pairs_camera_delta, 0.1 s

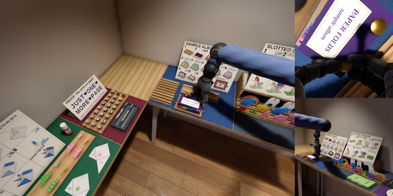R 359 6 989, 1 66 75, -17 -74 65, 13, tips 0 -19 158, 15 16 160, -15 18 161. Base. Camera 1587, 0 -66 -75

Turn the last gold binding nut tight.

position x=+2 y=+1 z=+0 rotation rx=+0.0 ry=+12.1 rz=+14.0 grip=-13 thumb thumb_x=+0 thumb_y=+7 thumb_z=-3 index index_x=+0 index_y=-7 index_z=-3 middle middle_x=+0 middle_y=-9 middle_z=-4 | base forward=+0 left=+0 turn_left=+0.0
